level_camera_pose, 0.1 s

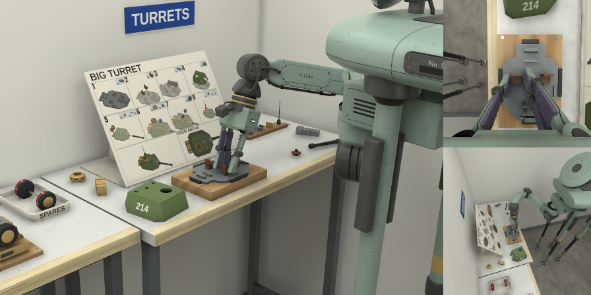R 24 557 1398, -24 94 -24, -73 0 69, 25. Base. Camera 612, 1 34 94, 100 -2 0
R506639600476594476427500569025 B500500500

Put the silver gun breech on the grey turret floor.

R506637600
